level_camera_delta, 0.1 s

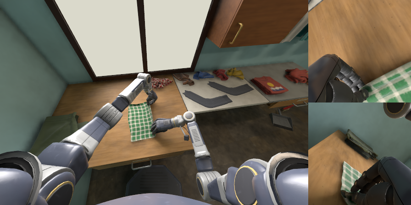R 1 639 254, -53 85 -6, -84 -53 -8, 0, tips 15 42 124, 22 53 126, 4 51 126, -13 49 122, -28 51 110. L -42 639 486, -40 90 -13, -86 -43 -28, 0, tips 18 -42 123, 18 -57 125, 4 -52 125, -13 -50 122, -28 -52 109. Base. Head 0 52. Camera 1426, 0 79 61, 100 0 0

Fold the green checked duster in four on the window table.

R500501500500500500515t500487499i499513500m500512498r500513500l500515500 L500500500500500500515t497513501i503492500m500489500r500488500l500485501 B500500500
